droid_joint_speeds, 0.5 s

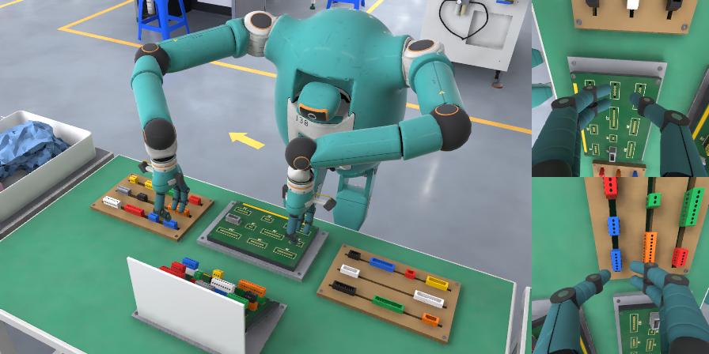R joints 83 58 -74 84 90 -82 -135, 525 -238 63, -5 0 -100, -100 1 5, 26, tips 0 -22 145, 12 21 147, -12 21 147. L joints 94 45 -84 94 -87 78 69, 466 87 76, -5 0 -100, 100 0 -5, 25, tips 0 22 146, 12 -20 146, -12 -21 146. Torso joints 467. Base. Camera 1302 400 880, -73 -35 -58, -44 90 2

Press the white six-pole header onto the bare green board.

[0.00, 0.00, 0.00, 0.00, 0.00, 0.00, 0.00, 0.79, 0.000, 0.000, 0.000, 0.000, 0.000, 0.000, 0.000, 0.000, 0.000, -0.12, 0.53, -0.04, 0.15, 0.03, -0.09, -0.40, 0.80, 0.000, 0.000, 0.000, 0.000, 0.000, 0.000, 0.000, 0.000, 0.000, 0.000, 0.000, 0.000, 0.000]
